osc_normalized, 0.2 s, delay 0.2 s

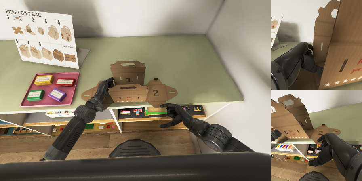R 259 -141 844, 10 76 -65, 99 -12 1, 58, tips 15 -3 124, 15 97 125, 6 44 75, -10 41 66, -22 39 59. L 443 84 834, 45 -72 -53, -85 -15 -51, 53, tips 23 -2 126, 15 -96 125, 6 -44 73, -10 -40 64, -22 -40 58. Base. Head -2 57. Camera 70 -3 1389, 53 -2 -85, -4 -100 0

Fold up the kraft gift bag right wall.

[0.035, -0.006, -0.199, 0.001, 0.002, -0.010, -0.21, 0.000, 0.000, 0.000, 0.000, 0.000, 0.000, 0.000, 0.000, 0.000, 0.000, 0.000, 0.000, 0.000, 0.000, 0.000, 0.004, 0.000, -0.002, 0.000, 0.000, 0.000, -0.21, 0.000, 0.000, 0.000, 0.000, 0.000, 0.000, 0.000, 0.000, 0.000, 0.000, 0.000, 0.000, 0.000, 0.000, 0.000, 0.000, 0.000, 0.000, 0.000, 0.000]
